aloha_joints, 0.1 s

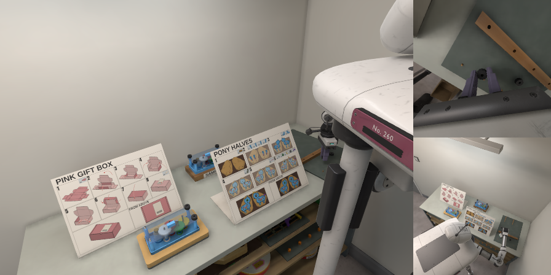R joints 71 85 -92 113 -96 90 -41, 682 -117 63, 1 0 -100, 99 -13 1, 22. Torso joints 661. Base. Camera -270 436 730, 89 2 -46, -3 -100 -9
[1.245, 1.486, -1.607, 1.969, -1.669, 1.567, -0.715, 0.20, 0.661, 0.000, 0.000, 0.000]

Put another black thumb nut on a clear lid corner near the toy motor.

[1.251, 1.513, -1.571, 2.125, -1.625, 1.597, -0.750, 0.00, 0.661, 0.000, 0.000, 0.000]
